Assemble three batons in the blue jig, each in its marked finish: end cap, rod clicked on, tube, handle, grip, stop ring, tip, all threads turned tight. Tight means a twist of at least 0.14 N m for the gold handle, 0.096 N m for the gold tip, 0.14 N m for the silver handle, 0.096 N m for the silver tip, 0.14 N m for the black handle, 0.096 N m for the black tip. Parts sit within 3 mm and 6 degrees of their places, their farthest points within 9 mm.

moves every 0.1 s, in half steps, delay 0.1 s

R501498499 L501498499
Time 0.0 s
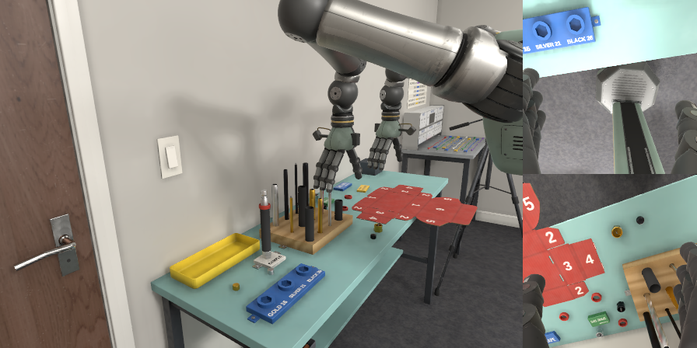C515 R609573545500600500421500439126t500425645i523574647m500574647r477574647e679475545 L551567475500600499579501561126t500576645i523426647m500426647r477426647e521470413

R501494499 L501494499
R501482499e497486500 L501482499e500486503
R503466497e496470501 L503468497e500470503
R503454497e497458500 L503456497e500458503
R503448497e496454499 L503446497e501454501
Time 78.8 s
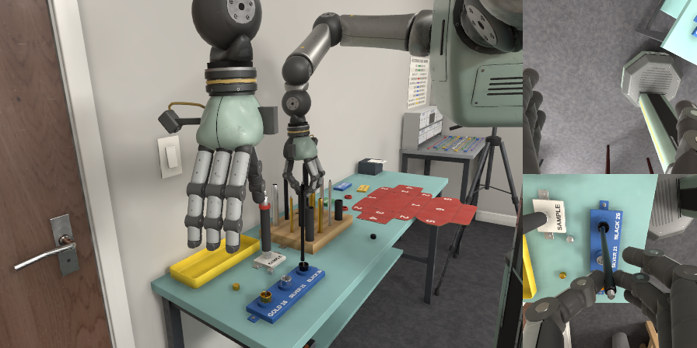C515 R524572472505600496586494449004t500487645i523521646m500509645r477521646e554463530 L490540351500600499533501595126t500576645i523426647m500426647r477426647e537456297

hold
hold
hold
R504498501
hold
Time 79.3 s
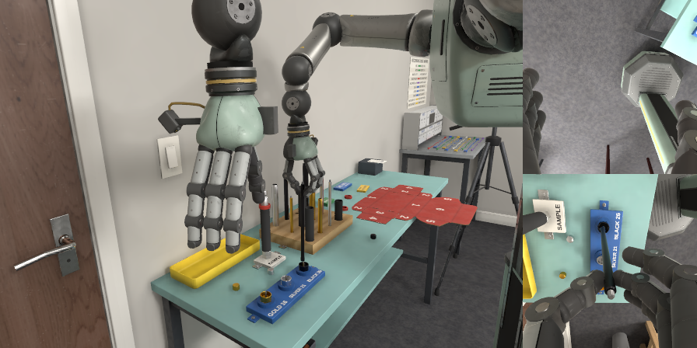C515 R524572472505600496586494449004t500487645i523521646m500509645r477521646e554463530 L490540351500600499533501595126t500576645i523426647m500426647r477426647e537456297

R506498500
R507498501
hold
R504498501
R504498501
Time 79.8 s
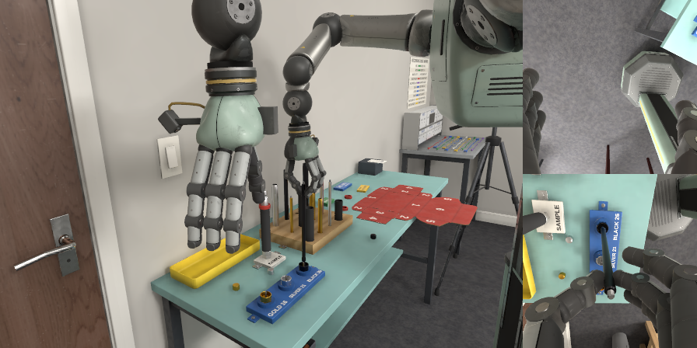C515 R525572472505600496586494449004t500487645i523521646m500509645r477521646e554463531 L490540351500600499533501595126t500576645i523426647m500426647r477426647e537456297

hold
hold
hold
R501500501
hold
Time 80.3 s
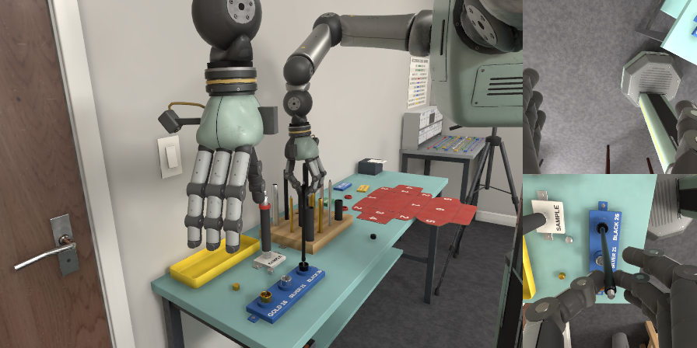C515 R525572472505600496586494449004t500487645i523521646m500509645r477521646e554463531 L490540351500600499533501595126t500576645i523426647m500426647r477426647e537456297

R501502501
R503506500
R504508501
R504508501
R503508503
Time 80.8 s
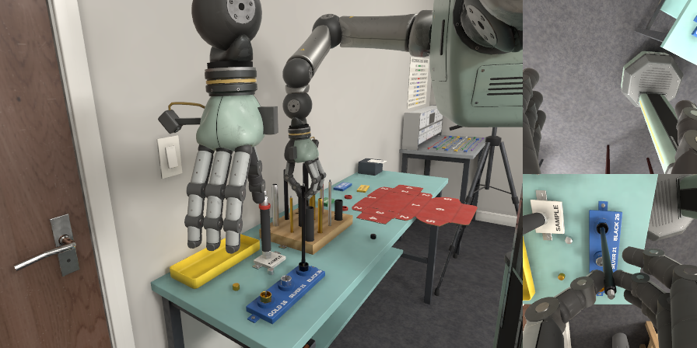C515 R525574472505600496586494449004t500487645i523521646m500509645r477521646e553464530 L490540351500600499533501595126t500576645i523426647m500426647r477426647e537456297

R501510501
R501510501
R501508501
R501508501
R501508501
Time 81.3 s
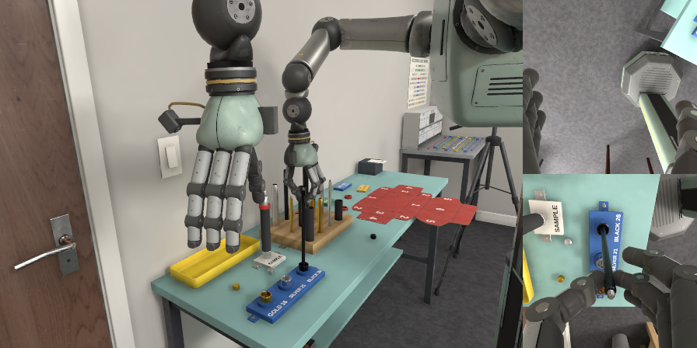C515 R524577472505600496586494449004t500487645i523521646m500509645r477521646e553466530 L490540351500600499533501595126t500576645i523426647m500426647r477426647e537456297

R501504501500500500500
R504498501
hold
hold
hold
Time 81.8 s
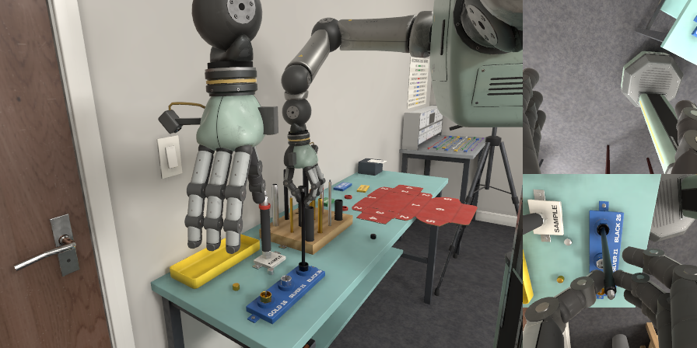C515 R524577472505600496586494449004t500487645i523521646m500509645r477521646e553466530 L490540351500600499533501595126t500576645i523426647m500426647r477426647e537456297

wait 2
Rt500499500m500488495
R501500501500502500500t500499500m500498499
Rm500501500
R504500501500498500500i500501500r500501500
R504500501t500501499i500502500m500501500r500502500
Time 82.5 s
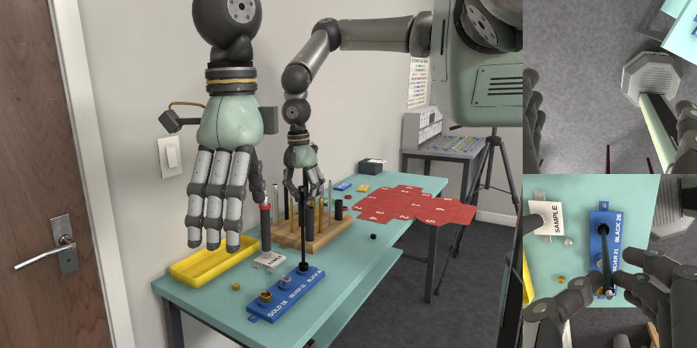C515 R524578472506600497586493449008t500485645i523521646m500510645r477521646e553467530 L490540351500600499533501595126t500576645i523426647m500426647r477426647e537456297

Rt500500499i500503500m500501500r500503500
Rt500496500i500505500m500504500r500505500
Rt500488500i500508500m500513501r500508500
R501502501t500485500i500510500m500516501r500510500
R501506501501500501500t500486500i500511500m500516501r500511500
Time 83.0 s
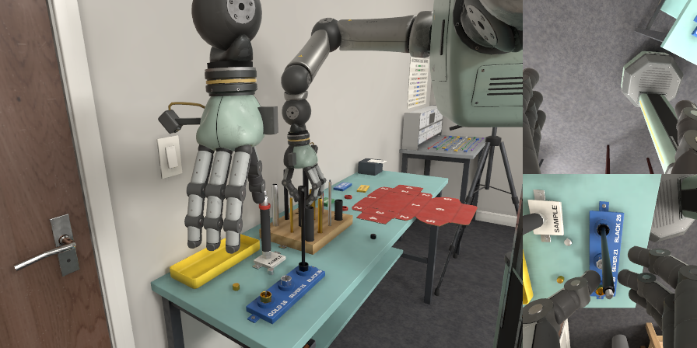C515 R524578472506600497586494449027t500477645i523529646m500521646r477529646e552467530 L490540351500600499533501595126t500576645i523426647m500426647r477426647e537456297

R504510501501500504500t500488500i500511500m500513501r500511500
R504516501503500506500i500507500r500507500
R503520503503500506500i500503500r500503500
R501520501503500506500i500499500r500499500
R501516501501500504500i500498500r500498500
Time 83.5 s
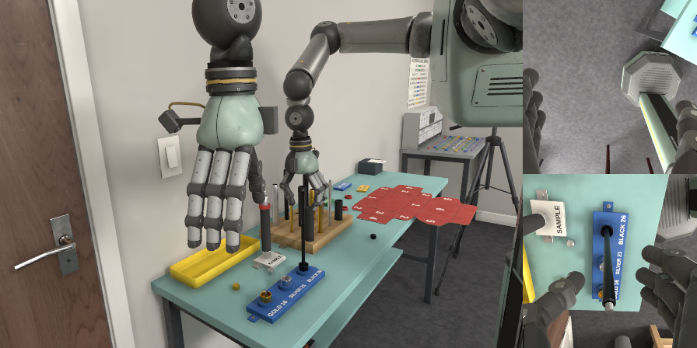C515 R524583472501600499586498449051t500465645i523538646m500534647r477538646e552470529 L490540351500600499533501595126t500576645i523426647m500426647r477426647e537456297

R501510501500500503500i500497500r500497500
R501504501i500497500r500497500
Ri500497500r500497500
hold
hold
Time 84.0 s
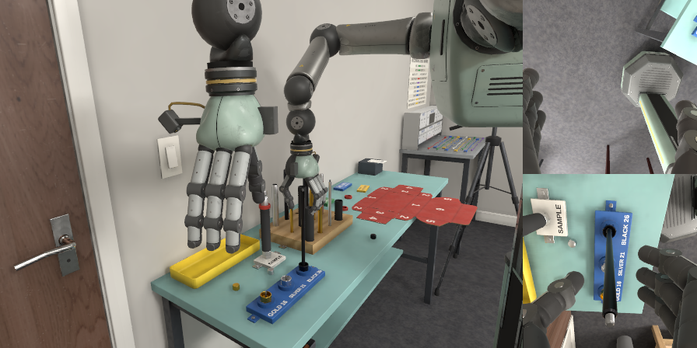C515 R524584472500600499586499449051t500465645i523535647m500534647r477535647e551471529 L490540351500600499533501595126t500576645i523426647m500426647r477426647e537456297

hold
hold
hold
hold
hold
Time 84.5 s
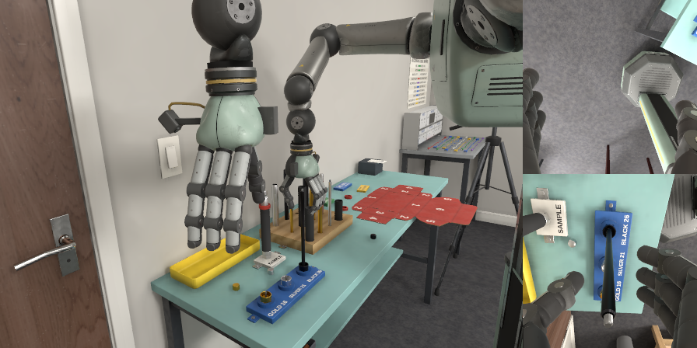C515 R524584472500600499586499449051t500465645i523534647m500534647r477534647e551471529 L490540351500600499533501595126t500576645i523426647m500426647r477426647e537456297

hold
R499508504
R494518509
R493528510
R490534510
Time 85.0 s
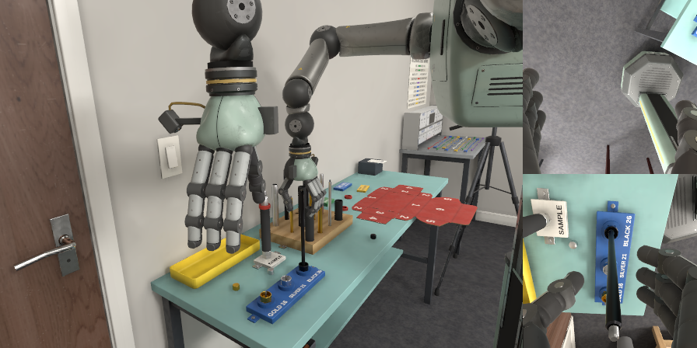C515 R522588474500600499586499449051t500465645i523534647m500534647r477534647e551473528 L490540351500600499533501595126t500576645i523426647m500426647r477426647e537456297

R493536510
R494532509
R499528504
R501520501
R503514500
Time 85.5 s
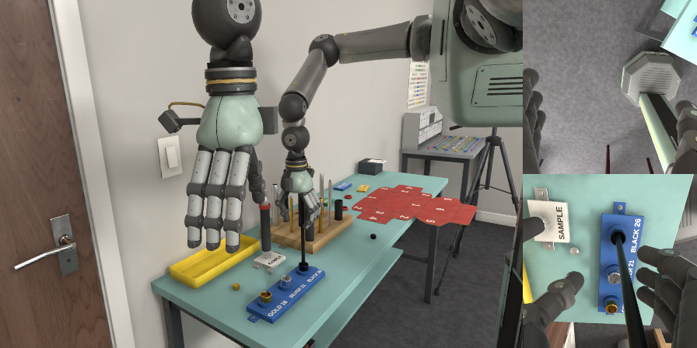C515 R521596475500600499586499449051t500465645i523534647m500534647r477534647e550479527 L490540351500600499533501595126t500576645i523426647m500426647r477426647e537456297

R503512500
R503512503
R503514503
R506518503
R506522503e494510492
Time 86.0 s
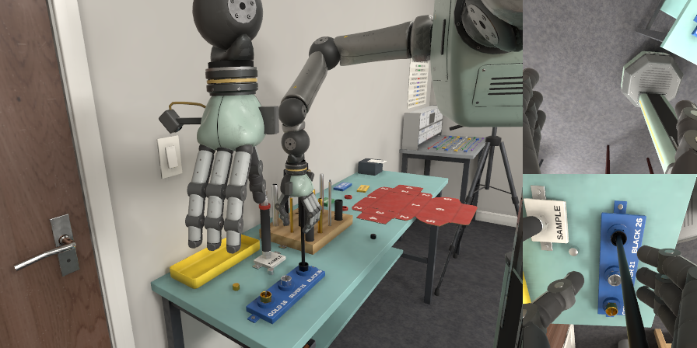C515 R520598474500600499586499449051t500465645i523534647m500534647r477534647e550480527 L490540351500600499533501595126t500576645i523426647m500426647r477426647e537456297

R506526503
R504528504
R504530504
hold
hold
hold
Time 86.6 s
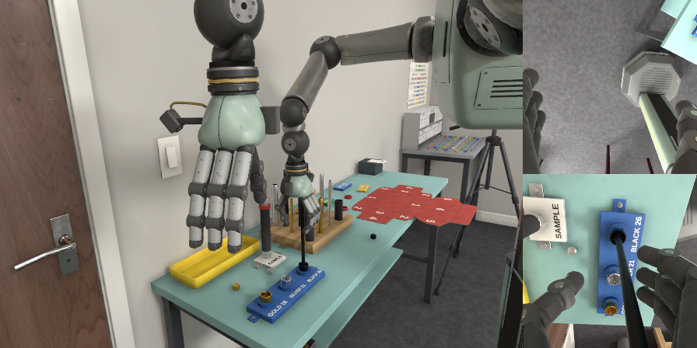C515 R520598474500600498586499449051t500465645i523534647m500534647r477534647e550480527 L491540351500600499533501595126t500576645i523426647m500426647r477426647e536457298

R507516507i500499500m500499500r500499500
R509498508
R511464508
R524428513i500499500r500499500
R557408531
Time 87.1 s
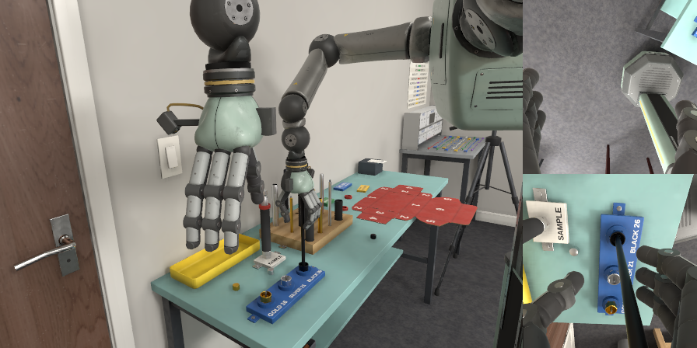C515 R522591476500600499586499449050t500465645i523534647m500533647r477534647e552475530 L489540351500600499533501595126t500576645i523426647m500426647r477426647e537457298

R588414553501500501500e564436569
R604432571e584446580
R608448587e605462587
R597462601e625476587
R581470614e643486580
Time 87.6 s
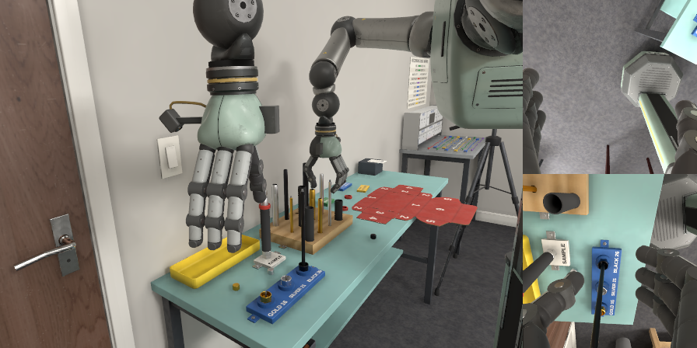C515 R547573497499600500586501449050t500465645i523533647m500533647r477533647e578462552 L490540351500600499533501595126t500576645i523426647m500426647r477426647e537457297

R563474624e656500570
R546480633e654528554
R528488634
R512498627
R502512606e557530508
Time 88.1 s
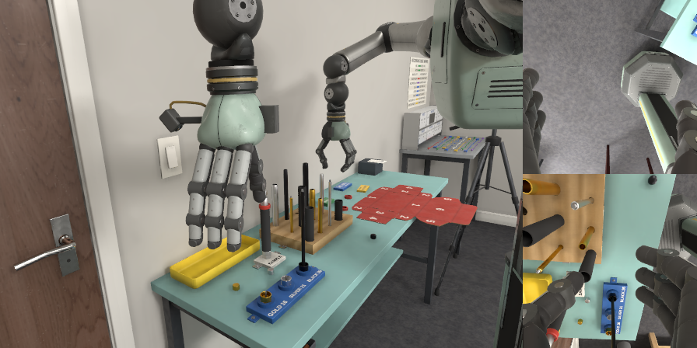C515 R558569532499600499586500449050t500465645i523533647m500533647r477533647e617468565 L491540351500600499533501595126t500576645i523426647m500426647r477426647e537457297

R496522581e531526505
R497526548500500500500
R500522523
R503512506
R503502500
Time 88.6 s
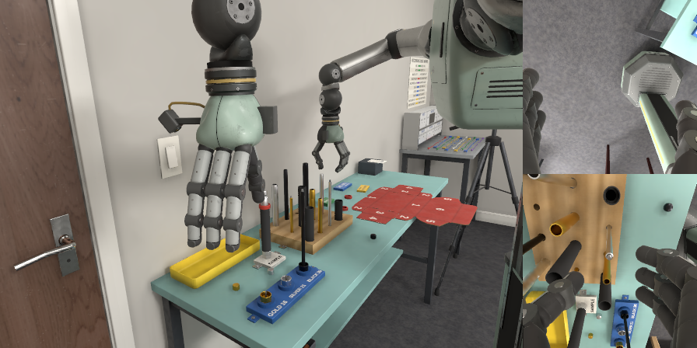C515 R557575544500600499586500449050t500465645i523533647m500533647r477533647e621472566 L490540352500600499533501595126t500576645i523426647m500426647r477426647e537457297

hold
hold
hold
hold
R501500499
R500500497
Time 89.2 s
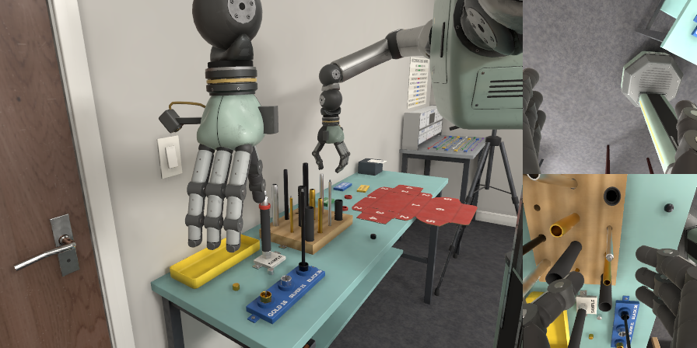C515 R557575544500600499586500449050t500465645i523533647m500533647r477533647e621472566 L490540351500600499533501595126t500576645i523426647m500426647r477426647e537457298

hold
hold
hold
R504504499t500504500i500496500m500496500r500496500
R504512499t500507500i500493500m500493500r500493500
R504526499t500510500i500490500m500490500r500490500e493514501
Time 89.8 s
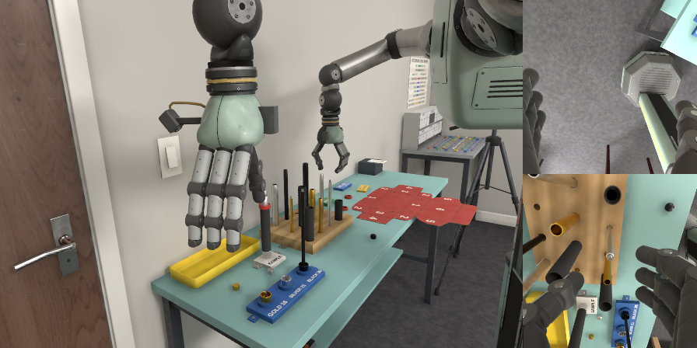C515 R557576544500600499586500449047t500466645i523532647m500531647r477532647e620472566 L490540351500600499533501595126t500576645i523426647m500426647r477426647e537457298

R504536499t500507500i500495500m500494500r500495500e489520500
R504542499t500505500i500495500m500494500r500495500e486522500
R503544500t500501500i500499500m500499500r500499500e486524500
R503544500t500510498i500495499m500494499r500495499e483520497
R503538500t500502500i500499500m500498500r500499500e486516497
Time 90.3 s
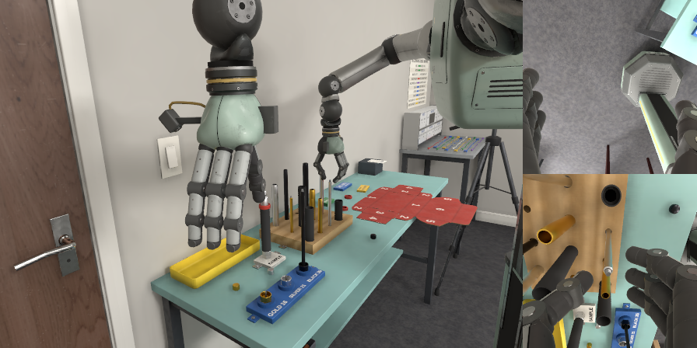C515 R557587544500600499586500449031t500474645i523524647m500523647r477524647e618478566 L490540351500600499533501595126t500576645i523426647m500426647r477426647e537457297

R501526499t500505499i500497499m500497499r500497499
R501516499t500514495i500492498m500492498r500492498
R503508500t500499500i500499500m500501500r500499500
Rt500496501i500501501r500501501
hold
